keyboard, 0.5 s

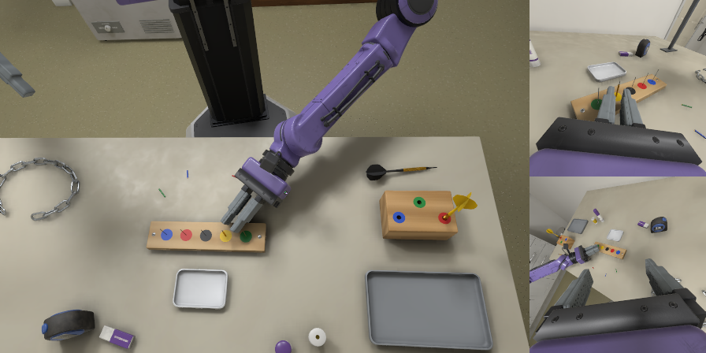R -437 419 318, 56 64 -52, -81 29 -51, 94. L -114 661 210, -63 28 -72, -75 0 66, 14. Camera 701, -7 91 42, 100 8 0

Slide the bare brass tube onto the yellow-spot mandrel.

L> d36 r51 w40 z80
